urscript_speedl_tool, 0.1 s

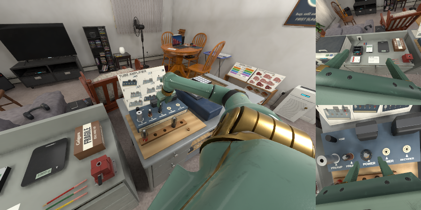R 31 445 545, -17 94 28, 83 -2 55, 54. L -503 46 -219, -51 55 66, 86 32 40, 110. Base. Head -50 40. Camera 605, 0 64 77, 100 0 0

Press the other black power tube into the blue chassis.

speedl(in_tool([-0.091, 0.009, -0.036, 0.11, -0.07, -0.57]), a=5) # right
rq_move(130) # right
speedl(in_tool([0.000, 0.000, 0.000, 0.00, 0.00, 0.00]), a=5) # left
rq_move(0) # left
set_base([0.000, 0.000, 0.00])
set_head([0.00, 0.00])
